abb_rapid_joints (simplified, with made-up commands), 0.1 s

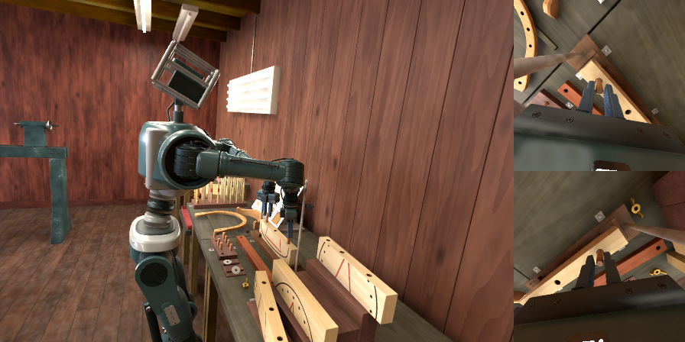R joints 87 14 -111 78 -93 68 -91, 510 -50 163, 7 -2 -100, -40 -92 -1, 18. L joints 84 37 -106 89 -101 70 -89, 507 200 162, 8 5 -100, 58 -81 0, 18. Torso joints 472. Base. Camera -55 -1059 653, 35 92 -19, 94 -34 8
T_ROB_R: MoveAbsJ [86.6,14.2,-110.6,77.8,-93.4,67.8,-90.5], v10, fine, tool0;
T_ROB_R: g_MoveTo 18.1;
T_ROB_L: MoveAbsJ [83.8,37.5,-106.0,89.2,-100.8,70.2,-89.1], v10, fine, tool0;
T_ROB_L: g_MoveTo 18.1;
Set_torso [471.7];
Set_base [0.0,0.0,0.0];

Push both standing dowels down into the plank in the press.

T_ROB_R: MoveAbsJ [88.2,14.8,-109.7,78.9,-92.2,69.4,-90.6], v200, fine, tool0;
T_ROB_L: MoveAbsJ [85.3,38.0,-105.1,89.8,-99.1,72.1,-89.8], v150, fine, tool0;
